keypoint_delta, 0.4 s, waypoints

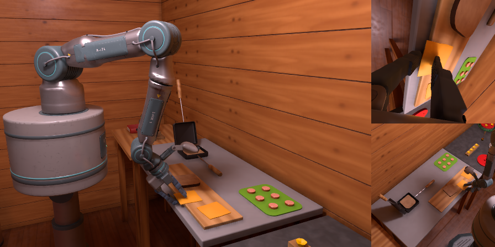R -16 538 1026, 55 80 23, 75 -60 30, 28. Base. Camera 568, 0 24 97, 100 0 0

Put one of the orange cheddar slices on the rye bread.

R515498506480509491484517493 B499500500
